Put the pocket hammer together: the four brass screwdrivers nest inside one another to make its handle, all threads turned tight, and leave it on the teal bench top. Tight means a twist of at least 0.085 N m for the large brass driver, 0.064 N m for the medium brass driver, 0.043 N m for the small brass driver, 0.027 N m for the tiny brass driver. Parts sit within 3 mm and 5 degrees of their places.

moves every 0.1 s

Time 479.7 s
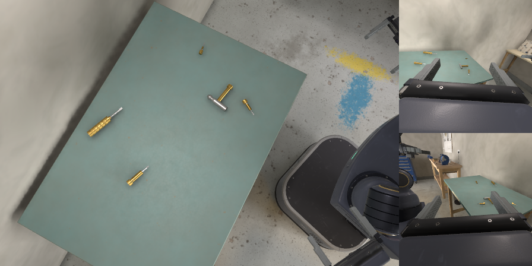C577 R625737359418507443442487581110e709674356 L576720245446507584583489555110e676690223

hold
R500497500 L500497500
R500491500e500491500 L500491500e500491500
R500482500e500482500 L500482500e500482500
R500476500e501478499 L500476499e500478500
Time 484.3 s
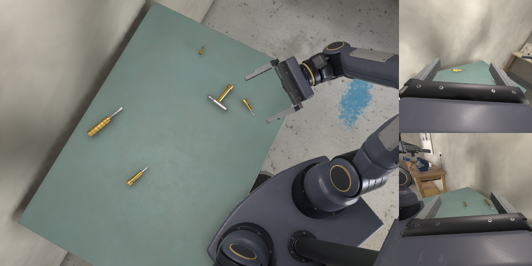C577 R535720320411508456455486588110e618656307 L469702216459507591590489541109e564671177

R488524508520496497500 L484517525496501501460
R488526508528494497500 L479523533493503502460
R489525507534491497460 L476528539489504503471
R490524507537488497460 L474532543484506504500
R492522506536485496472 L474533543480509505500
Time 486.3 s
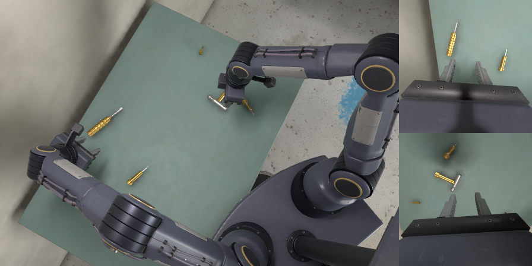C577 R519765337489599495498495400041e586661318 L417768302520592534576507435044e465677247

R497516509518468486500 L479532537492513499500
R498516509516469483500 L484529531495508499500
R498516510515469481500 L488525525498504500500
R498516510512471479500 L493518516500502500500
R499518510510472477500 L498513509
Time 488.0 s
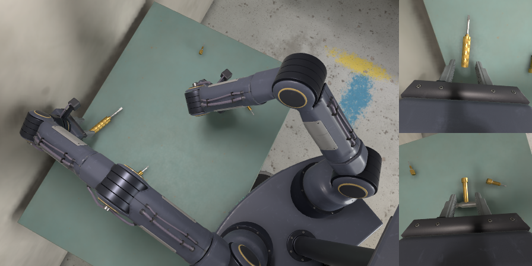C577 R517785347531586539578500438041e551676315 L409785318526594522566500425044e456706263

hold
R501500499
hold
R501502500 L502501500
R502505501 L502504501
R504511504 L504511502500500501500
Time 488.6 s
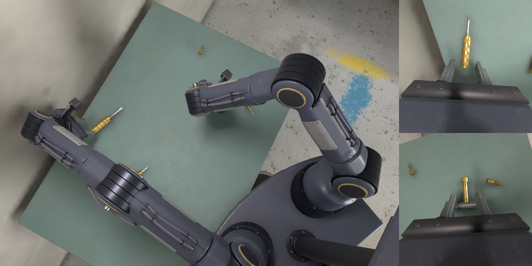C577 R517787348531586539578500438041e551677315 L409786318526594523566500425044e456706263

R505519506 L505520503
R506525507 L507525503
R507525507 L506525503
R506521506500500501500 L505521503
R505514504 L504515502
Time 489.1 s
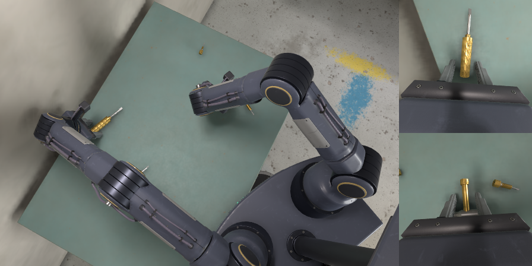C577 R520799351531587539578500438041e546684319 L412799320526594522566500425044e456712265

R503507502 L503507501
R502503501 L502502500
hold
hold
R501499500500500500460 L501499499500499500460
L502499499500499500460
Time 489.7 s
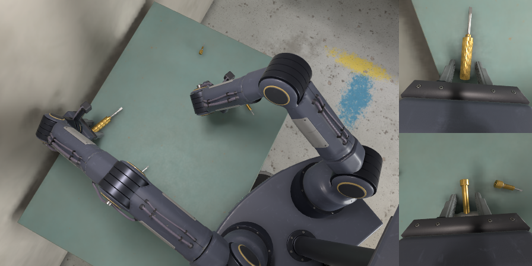C577 R520800352531587539578500438041e546685319 L412800321526594523566500425044e456713266

L502498499500500500460
L501498500
L501499500500500501460
hold
hold
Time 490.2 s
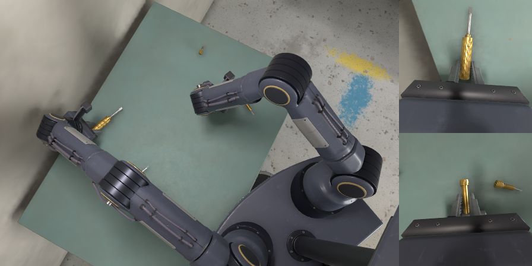C577 R520800352531587539578500438014e546685319 L412800321525594523566500425022e456712266

hold
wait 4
R501493499
R502486498500501501500
R503476494501505504500
R504469490502510509500
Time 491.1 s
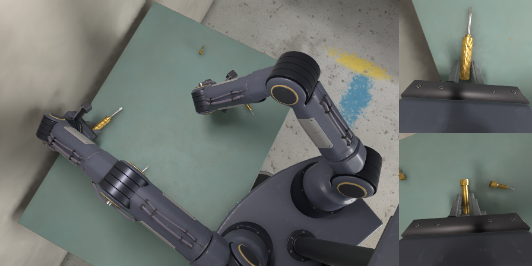C577 R521795351530587539576503435014e549681318 L412800321525594523566500425022e456712266

R503472487502519516500
R503479485503527523500
R503486485502532525500
R502489486500532525500
R502491486499533524500
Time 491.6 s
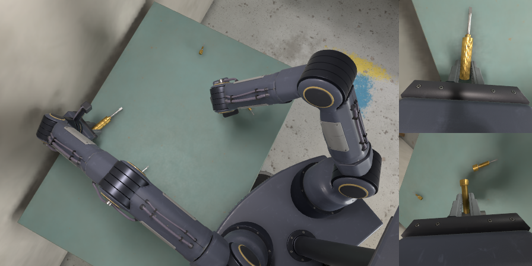C577 R522784343509595531524528407014e562667313 L412800321525594523566500425022e456712266

R502493485497533523500
R502494484495534523500
R502494485493534522500
R501494484491534522500
R501495483490534521500 L501498500
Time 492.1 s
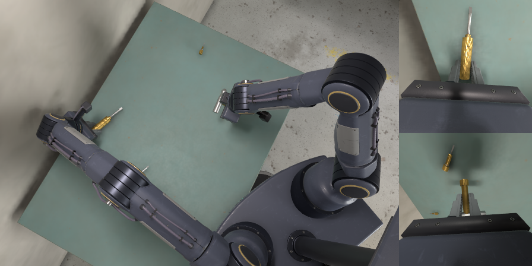C577 R522782335487597522460515409014e571660308 L412800321525594523566500425022e456712266

R501496483488534520500 L502494499
R501496482486534519500 L502488499
R502497483484533518500 L506478497
R501497482482533517500 L511470494501501501500e509471498
R500498482480533516500 L520465490503504503500e517454493
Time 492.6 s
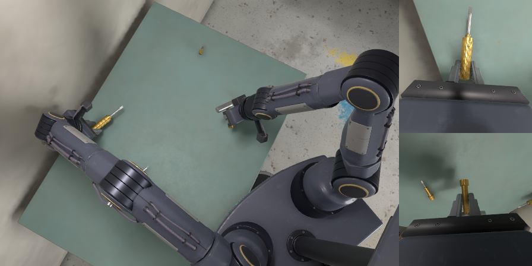C577 R522780325463592510414470459014e580658308 L415791319524594523565502424022e458704265

R499498482479532515500 L528467486505506506500
R499499482478531515500 L532471484508509508500
R499500482476530514500 L533477483509511510500
R498500483475529513500 L533483483508510511500
R497501483473529512500 L535485483508511511500
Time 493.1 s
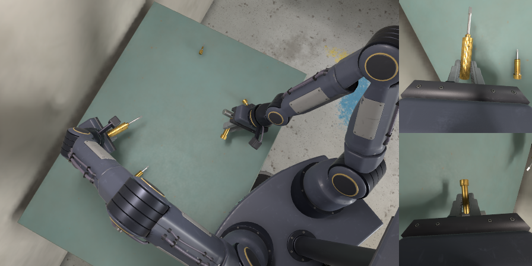C577 R521781316442582498422445530014e591664324 L432778311512593534549525416022e470676252

R497502482472526511500 L534488483508511511500
R496503483470525510500 L534490483507510512500
R495505485469525509500e525548543 L535490484507510512500
R495507485467524508500e525557542 L536490484507511513500
R495510486468521507500 L534492484506510513500
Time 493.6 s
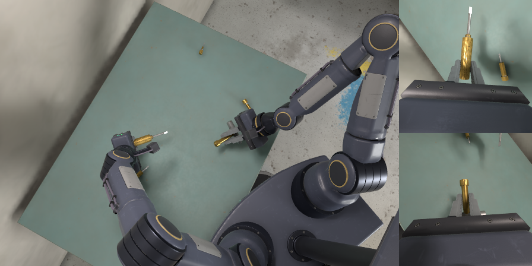C577 R518784308426566486457471586014e605687346 L450773302498589546523545414022e479662235

R495514488469519506500 L535493485506510513500
R496518491476514504500 L536494486505509513500
R497521492483510502500 L537495487505509514500
R499518495491505501500 L539498489505509513500
R500514497 L542502491504508512500
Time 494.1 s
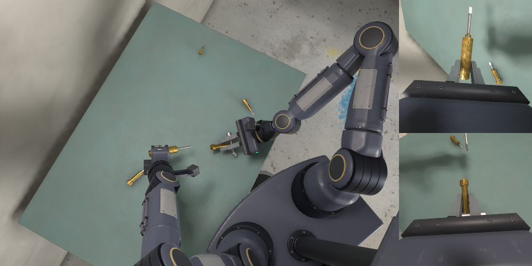C577 R516794304419556480477501597014e615720358 L470771296485582555496556417022e484657222

R501506499 L538507497502505508500
L531511502501502504500
L520510504
L512507503501501500500
L505503501
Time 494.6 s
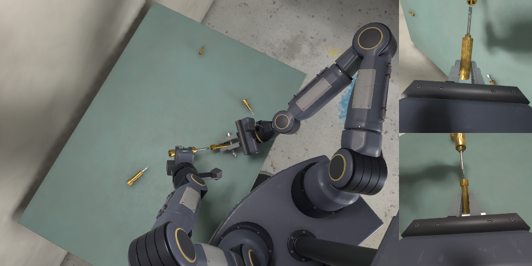C577 R516795304420556480477501597014e615722358 L483776297482580557489556418022e484658231

L501500500500500500500
L500499499
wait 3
R500499499 L500499499
hold
hold
R500499499 L502501500
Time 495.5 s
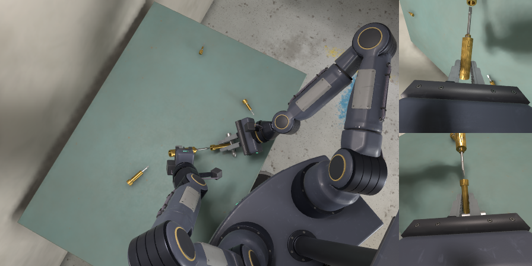C577 R516795304420556480477500597014e615721358 L483776297482580557490556418022e484658232

L504503500
L507504501
L509504501
L508503501
L506503500
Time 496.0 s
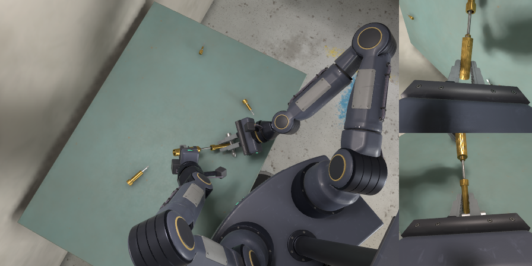C577 R516795304420556480477500597014e614721358 L486779298482580557490556418022e483660236

L505502500
L505501500
hold
hold
hold
R500500499 L503502500
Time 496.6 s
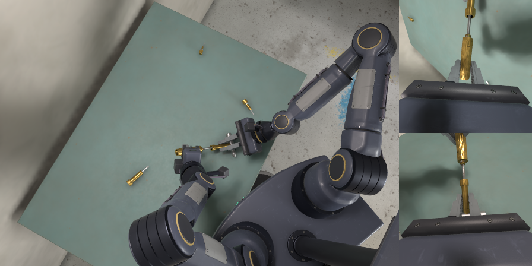C577 R516795304420556480477500597014e614721358 L487780298482580557490556418022e483660238

L507504500501500499500
L512506501
R501500499 L515508502
L515507503
L512505502
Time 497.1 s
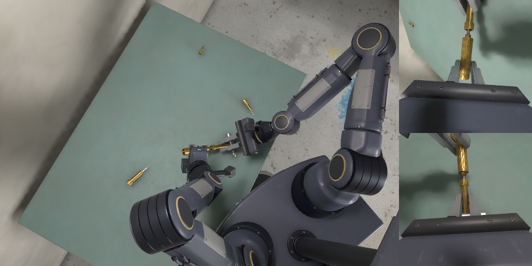C577 R516795304420556480477500597014e614722358 L493783300482580558490557418022e483664246

L508503501
L506502500500500500519
L504501500
hold
hold
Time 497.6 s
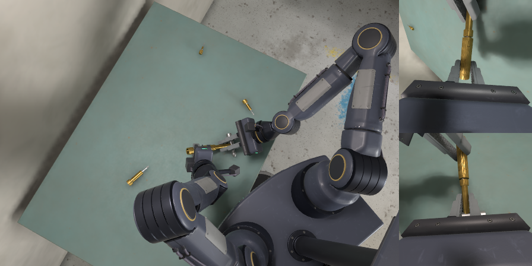C577 R516795304420556480477500597014e615722358 L496785300482580558490557418022e484665249

hold
hold
hold
hold
L500499499500502497500
L499499498499505492500
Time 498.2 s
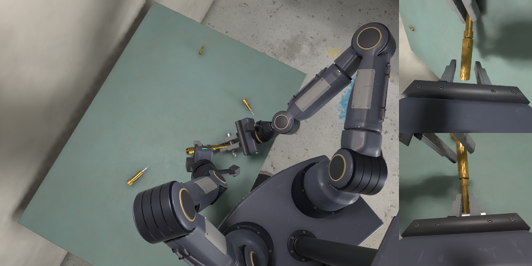C577 R516795304420556480477500597014e614722358 L496785300484580558490557418041e483665249

R500499499500500501500 L498498498498509487500
L498497498498512483500
L498497497498513481500
L497498496498513482500
L496497496497511479500
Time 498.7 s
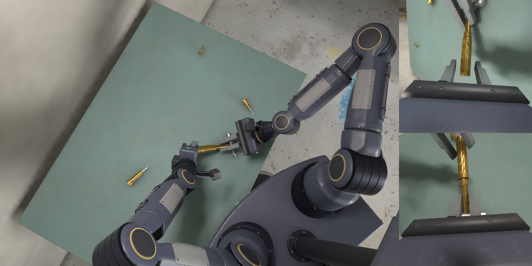C577 R516795304420556480477500597014e615722358 L495784299520582554490556418041e464671228

L496497497494508472500
L496496497490502467500
L497496498483495464500
L499497498477490464500
L501498499473488466500
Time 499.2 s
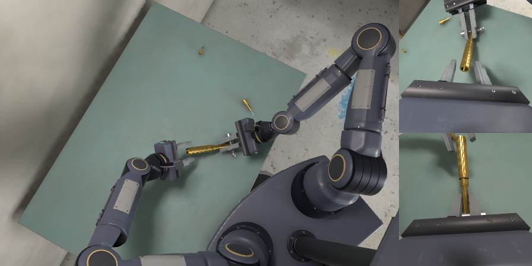C577 R516795304420556480477500597014e614722358 L492782299561569539516538409041e448689220

L502499499470488468500
L502499499467489472500e493521525
L502499499465488475500
L501500499463484480500
L501500499461482486500
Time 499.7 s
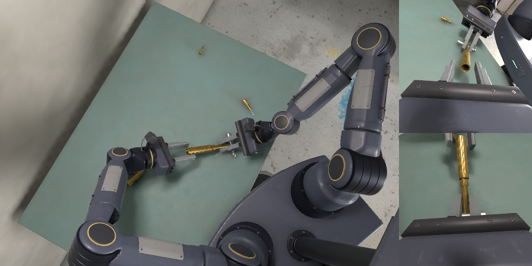C577 R516795304420556480477500597014e614722358 L492782299586546522543459420041e445697232

L501499499461481489500
L501499499461480490500
L501499499461480491500
L501500499461480491500
L500500499461480491500e508494512
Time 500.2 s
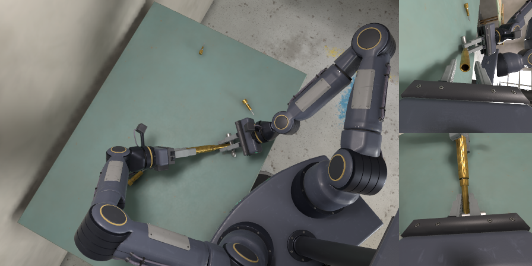C577 R516795304420556480477500597014e614722358 L493782298587545521548413487041e451692241

L500500499462480491500
L500499499465482492500
L501499499471485493500
L501499500479489495500
L501500499488494497500
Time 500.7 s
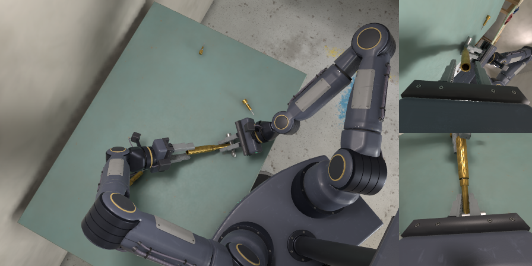C577 R516795304420556480476500597014e614722358 L492782298587545521531418548041e455689246

hold
hold
hold
L501499499500500501494
L502498499500500501460
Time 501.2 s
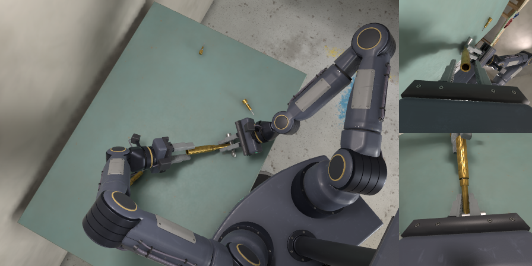C577 R516795304420556480477500597014e614722358 L493782298587545521528421555041e455689247

hold
hold
hold
hold
hold
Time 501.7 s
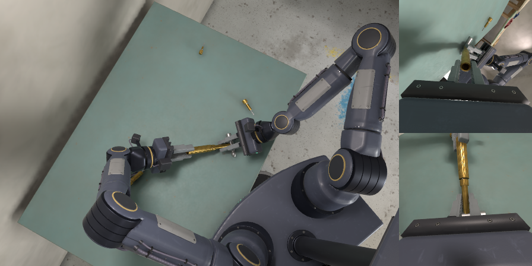C577 R516795304419556480477500597014e615722358 L493782298587546521528421555022e455689246

L501500500504502501500
L501500500520510505500
L501499499538519509500
L501499499547524511500
L501499499548525511500e486512483
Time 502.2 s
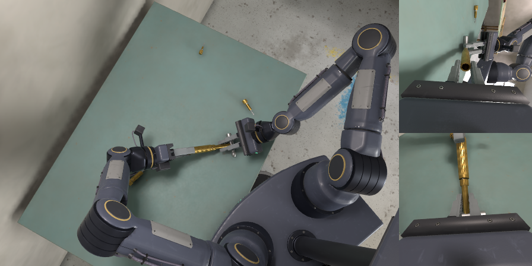C577 R516795304419556480477500597014e615723358 L493782298586546521546411505022e452691242

L501499500548525511500
R500499499 L501499500547525511500
L501499500549525511500
L501499499549525511500e487517482
L501499499549525511500
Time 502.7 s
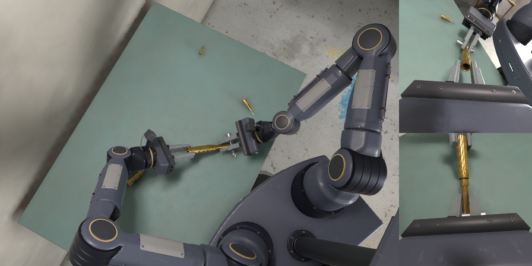C577 R516795304419555480477500597014e615723358 L493782298587545521538468413022e445698233

L501499499549526512500
L501499500548525511500
L501499499548525511500e489522483
L501499499548525511500
L501500499549525512500
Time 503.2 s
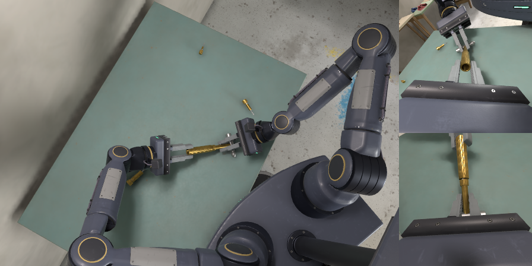C577 R516795304419556480476500597014e615722358 L493782298587545520491555417022e440708224

L501499500549525512500
L501499500548525511500
L501499500548524511500e493530484
L501499499548524510500
L501499499548524510500
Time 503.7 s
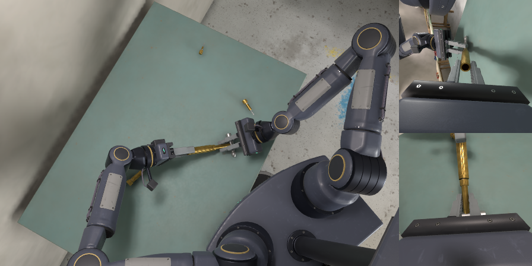C577 R516795304420556480476500597014e615722358 L493782299587546520455589491022e436721216

L501499499549525511500
L501499499549525511500
L501499499548525511500e500535490
L501499500548525511500
L501499500549525511500
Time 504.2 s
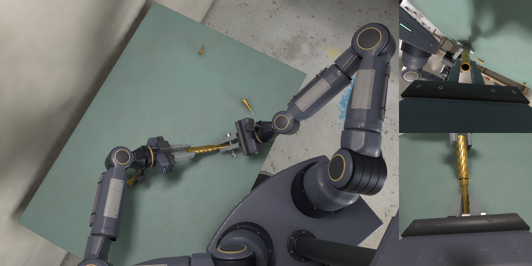C577 R516795304420556480477500597014e615722358 L493782299586546521461535585022e436738210

L501500500547524510500
L501499499548525511500
L501499499549525512500e507535497
L501499499548525511500
L501499500549525511500
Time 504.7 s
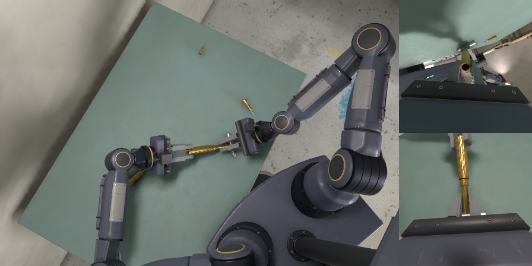C577 R516795304419556481477500597014e615722358 L493782299586546521507448585022e439755208

L501499500549525511500
L501499500548525511500
L501499500545523510510e510527503
L501499500529515506509
L501499500511505502500
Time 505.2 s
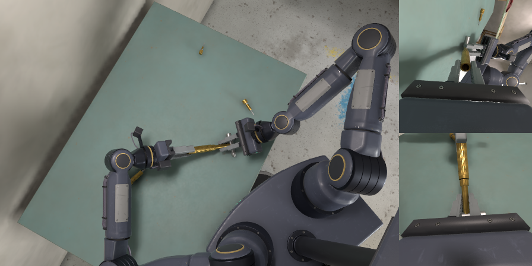C577 R516795304419556481477500597014e615722358 L493782299587546520541412524022e443767209

hold
hold
hold
hold
hold
L501499499480490495500
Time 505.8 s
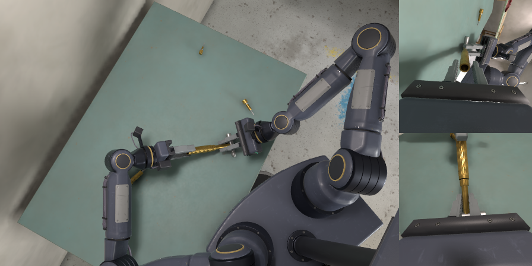C577 R516795304420556480477501597014e614722358 L493782299587545521539412527031e443768209

L501499499460479490500
L501499500453475489500e491475498
L501500499452475489500
L501500499451474488500
L500499499453475488500
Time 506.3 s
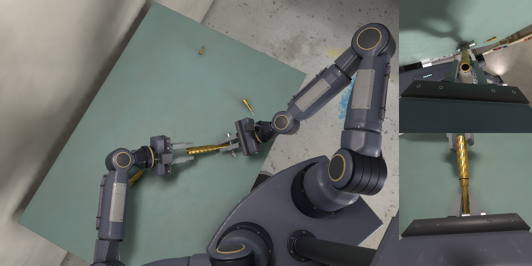C577 R516795304420556480477500597014e614722358 L493782299587545521494467594031e438754208

L500499500453475488500e494472503
L500499500452475489500
L501499499451475489500
L501499499451475488500
L501500499452475488500e498473509
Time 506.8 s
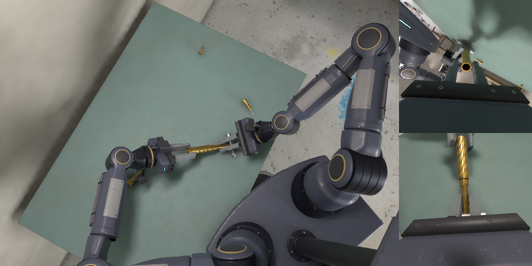C577 R516795304420556480477500597014e614722358 L493782299587545521454554570031e436737210

L500500500452475488500
L501499499452475488500
L501499499452475489500
L501499499452475489500
L501499500453475489500e504475513
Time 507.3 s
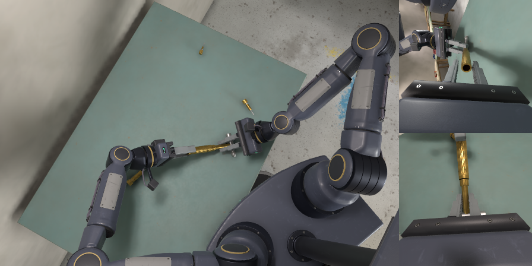C577 R516795304420556480477500597014e614722358 L493782299586546521459588478031e436720216

L501499499453475488500
L500500499452475488500
L500500499452475488500
L501499500452475488500
L501499499452475489500
